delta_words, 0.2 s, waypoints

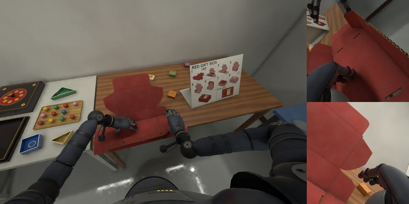R 84 611 340, -14 83 54, -20 -55 81, 96, tips 13 -14 122, 21 106 124, 4 107 125, -13 107 122, -28 104 102. L -167 692 317, 3 100 3, -97 3 -24, 96, tips 15 13 122, 21 -106 124, 4 -107 125, -13 -107 122, -28 -104 102. Base. Head -9 52. Camera 1487, 0 78 62, 100 0 0

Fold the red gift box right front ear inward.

R left 28 up 1 away 13 tipnear 3 cw 1 tipright 1t502502501i500500500r500500500l500500500 L down 14 near 2 tipnear 1 cw 1 tipleft 1 close 7t496495501i500501501m500497501 B500500500 E501500
